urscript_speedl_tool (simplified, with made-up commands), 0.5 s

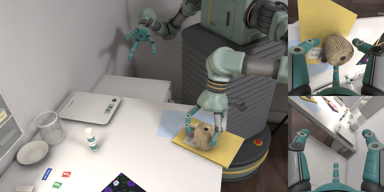R -86 578 1107, -22 29 -93, -97 -13 19, 142, tips 0 -80 147, 69 40 147, -69 40 147. L 145 636 598, -20 93 -30, 21 -26 -94, 94, tips 0 55 146, 47 -27 147, -47 -27 147. Camera 811, -6 61 79, 100 9 0

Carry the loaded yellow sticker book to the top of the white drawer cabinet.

right: speedl(in_tool([0.071, -0.114, 0.166, 0.35, -0.29, -0.26]), a=5)
right: rq_move(66)
right: set_thumb([0.000, 0.020, 0.000])
right: set_index([-0.027, -0.016, 0.000])
right: set_middle([0.027, -0.016, 0.000])
left: speedl(in_tool([-0.005, 0.022, -0.167, 0.03, -0.01, -0.03]), a=5)
left: rq_move(130)
left: set_thumb([0.000, -0.025, 0.000])
left: set_index([-0.023, 0.013, 0.000])
left: set_middle([0.021, 0.012, 0.000])
